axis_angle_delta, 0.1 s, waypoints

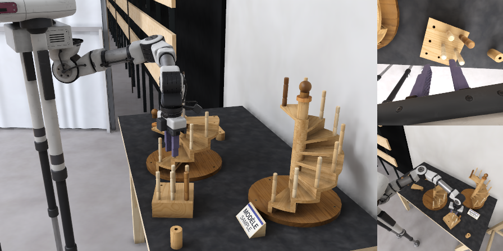R 389 -562 207, -1 1 -100, -4 -100 -1, 34. Base. Camera -177 -1591 746, 49 80 -36, 85 -52 0

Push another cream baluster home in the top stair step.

position: -0.1 -0.9 -2.2; rotation: -0.74 -0.49 0.46 1.0
base: 0.0 0.0 0.0
